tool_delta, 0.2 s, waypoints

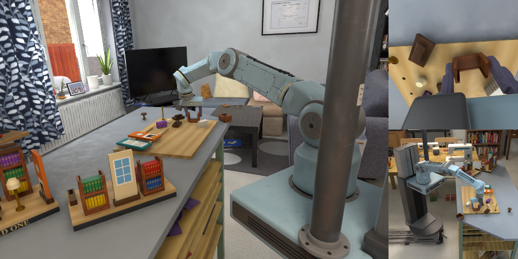R -45 341 1263, 4 97 25, 99 0 -15, 57. Camera 393, -1 32 95, 100 4 0

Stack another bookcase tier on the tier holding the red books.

R501500486500500500497
